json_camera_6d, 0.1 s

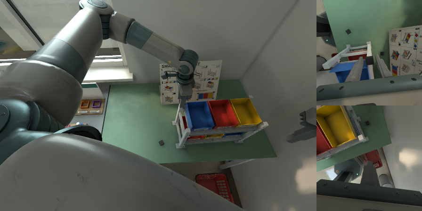R 525 132 533, 0 53 85, 90 38 -23, 0. L 120 -22 713, 6 52 85, -9 -85 52, 43. Base. Head 27 58. Camera 871, 0 -53 -85
{"right": {"position": [0.525, 0.132, 0.533], "rotation": [0.446, -0.760, 0.472, 0.895, 0.381, -0.231], "gripper": 0.000}, "left": {"position": [0.120, -0.022, 0.713], "rotation": [-0.994, 0.109, 0.002, -0.092, -0.848, 0.522], "gripper": 0.043}, "base": [0.000, 0.000, 0.000], "head": [0.467, 1.013]}

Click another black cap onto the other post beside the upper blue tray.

{"right": {"position": [0.525, 0.132, 0.533], "rotation": [0.446, -0.760, 0.472, 0.895, 0.381, -0.231], "gripper": 0.000}, "left": {"position": [0.121, -0.024, 0.709], "rotation": [-0.994, 0.108, 0.001, -0.092, -0.848, 0.523], "gripper": 0.043}, "base": [0.000, 0.000, 0.000], "head": [0.467, 1.013]}
